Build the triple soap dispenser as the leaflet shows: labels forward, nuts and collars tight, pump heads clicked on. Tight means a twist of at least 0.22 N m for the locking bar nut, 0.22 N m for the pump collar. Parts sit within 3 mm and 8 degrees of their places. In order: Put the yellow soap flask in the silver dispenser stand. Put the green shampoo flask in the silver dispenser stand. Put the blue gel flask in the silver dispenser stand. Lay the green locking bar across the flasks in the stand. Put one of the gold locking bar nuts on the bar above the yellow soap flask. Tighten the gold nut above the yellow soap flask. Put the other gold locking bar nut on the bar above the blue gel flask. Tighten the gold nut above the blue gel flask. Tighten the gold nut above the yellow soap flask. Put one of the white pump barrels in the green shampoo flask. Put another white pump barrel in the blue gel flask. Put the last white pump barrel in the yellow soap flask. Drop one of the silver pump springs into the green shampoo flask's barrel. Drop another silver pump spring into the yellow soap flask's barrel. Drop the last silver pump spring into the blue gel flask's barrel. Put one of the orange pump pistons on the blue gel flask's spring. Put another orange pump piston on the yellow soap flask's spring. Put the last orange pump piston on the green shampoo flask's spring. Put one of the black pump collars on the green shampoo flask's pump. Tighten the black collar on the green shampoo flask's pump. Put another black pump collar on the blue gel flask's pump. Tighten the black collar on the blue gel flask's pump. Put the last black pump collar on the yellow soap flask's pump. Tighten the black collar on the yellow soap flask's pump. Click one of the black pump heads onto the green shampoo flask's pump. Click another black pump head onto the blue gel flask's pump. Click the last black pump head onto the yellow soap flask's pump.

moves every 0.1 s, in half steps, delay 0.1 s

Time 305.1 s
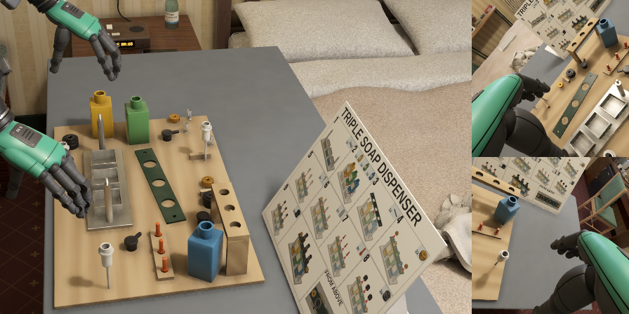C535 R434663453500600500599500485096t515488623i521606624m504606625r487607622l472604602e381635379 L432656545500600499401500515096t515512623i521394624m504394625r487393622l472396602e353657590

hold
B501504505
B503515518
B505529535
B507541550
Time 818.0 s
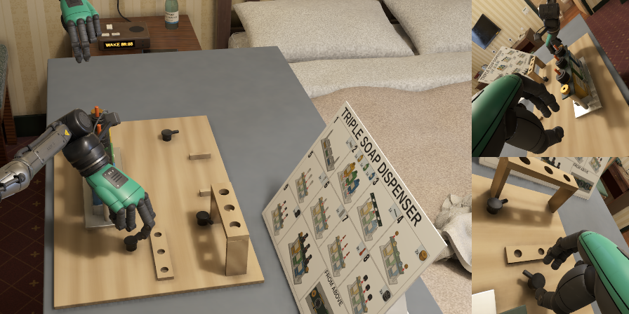C535 R458712494502600498589498454033t515524624i524572625m507572625r490540565l479539559e411647426 L418676602518596477465528589020t515471625i524436625m506436626r490460566l479461559e323656641

R500528500t500497501i500500501m500500501r500500501l500500501
R498520499
R498512499
hold
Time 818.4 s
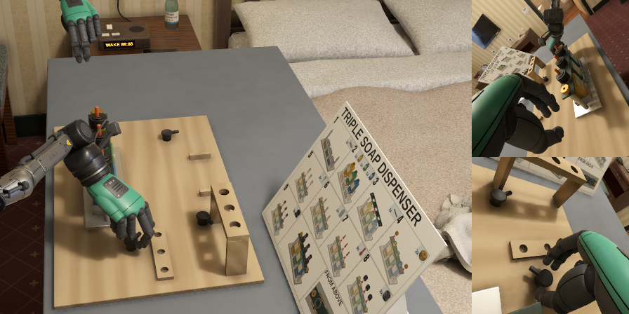C535 R458718494502600498589498454035t515522625i523572626m507572625r490540566l478539560e411650426 L418676602517596477465528589020t515471625i524436625m506436626r490460566l479461559e323656641

hold
Rt500505500i500495500m500496500
Rt500506500i500494500m500494500
Rt500506500i500493500
Rt500506500i500493500m500494500
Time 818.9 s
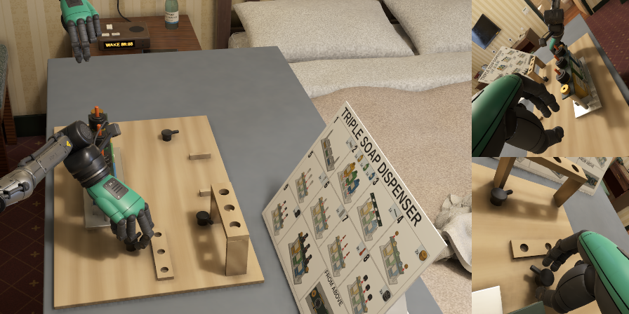C535 R458718494502600498589498454028t515525625i523568626m507568626r490540566l478539560e412650426 L418676602517596477465528589020t515471625i524436625m506436626r490460566l479461559e323656641

Rt500505500i500493500m500494500
Rt500500499m500497500
Rt500506498i500497498m500498498r500500499l500500499
Rt501512497i499496498m499496498r500500497l501500497
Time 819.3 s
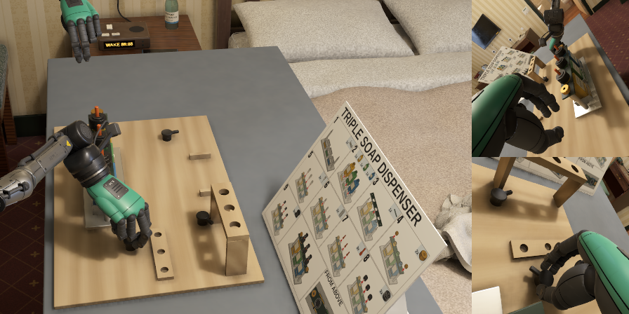C535 R458718494502600498589498454020t515528625i524562626m507564626r490540566l478539560e411650426 L418676602518596477465528589020t515471625i524436625m506436626r490460566l479461559e323656641

Rt501516496i499495498m499495498
Rt501514496r500500497l501501497
Ri499493498m500493497r500500497l501500497
Rr500500497l501500498
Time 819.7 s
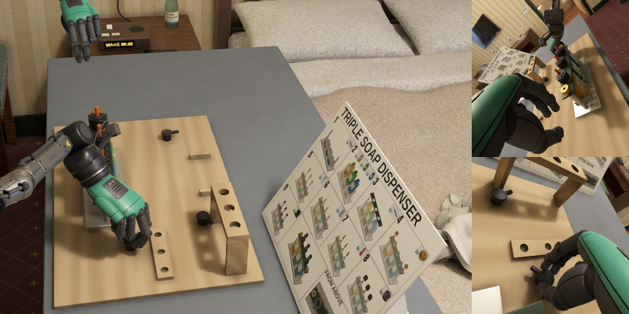C535 R458718494502600498589498454017t515530624i524562625m506564626r490540563l479539557e411650426 L418676602518596477465528589020t515471625i524436625m506436626r490460566l479461559e323656641

Rr500500497l500500498
hold
Rr500501497l500500498
R500496500
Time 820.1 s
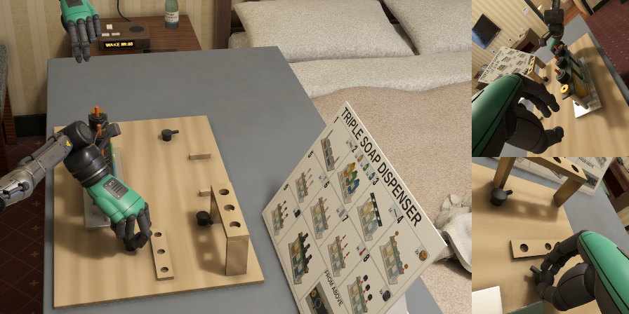C535 R458718494502600498589498454017t515530624i524561625m506564625r490540559l479540554e411650426 L418676602517596477465528589020t515471625i524436625m506436626r490460566l479461559e323656641

R500488500500498500500l500501498
R498476504501494498500
R495462511500484500500r499501499e491476491
R490446520500474500500
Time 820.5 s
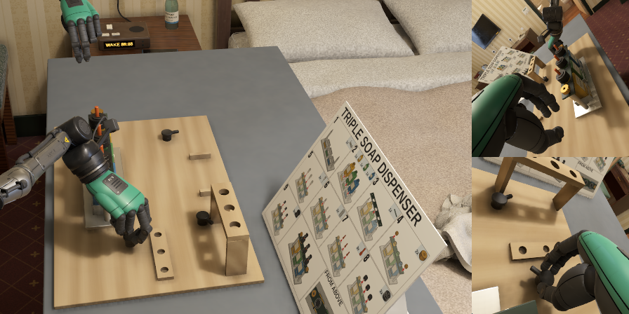C535 R458714494502600499590497457017t515530624i524561625m506564625r490541557l478541552e411649426 L418676602517596477465528589020t515471625i524436625m506436626r490460566l479461559e323656641

R485430528500460500500r500501499l500501499
R483422536500450500500
R482420540500442500500
R478424543500438500500r500501499
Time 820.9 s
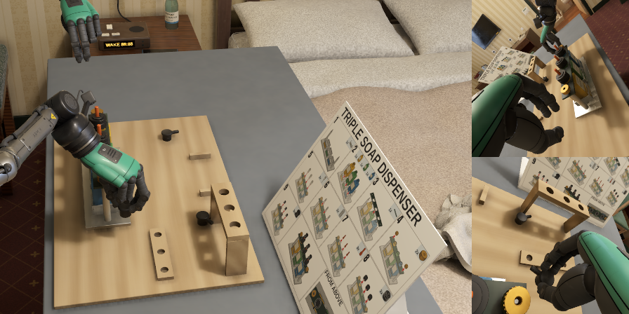C535 R455700501503600499599497487017t515530624i524561625m506564625r490542556l478542551e408644423 L418676602518596477465528589020t515471625i524436625m506436626r490460566l479461559e323657641

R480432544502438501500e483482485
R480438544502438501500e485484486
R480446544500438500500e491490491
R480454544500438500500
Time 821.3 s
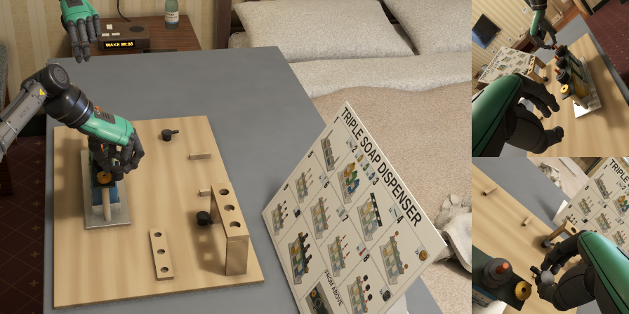C535 R450686511503600500595497532017t515530624i524561625m506564625r490543556l478542551e405640419 L418676602517596477465528589020t515471625i524436625m506436626r490460566l479461559e323657641

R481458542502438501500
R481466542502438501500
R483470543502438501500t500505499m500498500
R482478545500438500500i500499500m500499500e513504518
